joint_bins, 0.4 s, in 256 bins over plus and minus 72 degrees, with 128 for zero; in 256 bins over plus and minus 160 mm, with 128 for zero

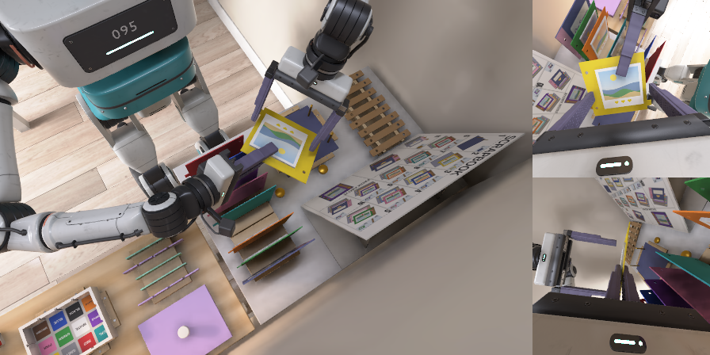R joints 71 27 -71 93 120 -47 40, 450 127 217, -11 93 -36, 4 -36 -93, 5. L joints 101 57 -80 107 112 -88 -4, 432 180 232, 4 -36 -93, -85 -50 15, 128. Torso joints 282. Base. Camera 664 -62 859, -25 22 -94, 57 82 4

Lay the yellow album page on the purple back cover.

128 128 128 128 128 128 128 0 127 128 128 128 127 129 128 255 128 128 128 128
